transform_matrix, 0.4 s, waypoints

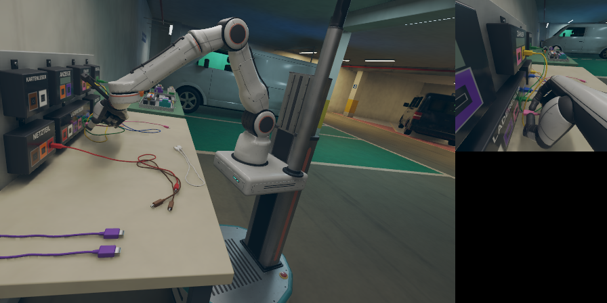R 682 -228 908, 49 -32 -81, -39 -91 13, 0, tips 24 52 155, 26 80 157, 9 64 88, -14 62 79, -31 60 72. Base. Camera 691 813 1210, -50 -81 -31, -86 47 18
matrix: 0.782 -0.390 0.487 0.682 -0.253 -0.912 -0.323 -0.228 0.570 0.129 -0.811 0.908; gripper: 0.000; thumb: 0.024 0.052 0.155; index: 0.026 0.080 0.157; middle: 0.009 0.064 0.088; ring: -0.014 0.062 0.079; little: -0.031 0.060 0.072
base: 0.000 0.000 0.000

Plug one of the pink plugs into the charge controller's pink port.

matrix: 0.781 -0.390 0.487 0.691 -0.253 -0.911 -0.325 -0.231 0.571 0.131 -0.811 0.908; thumb: 0.026 0.061 0.151; index: 0.028 0.071 0.153; middle: 0.009 0.064 0.089; ring: -0.015 0.062 0.078; little: -0.032 0.060 0.071
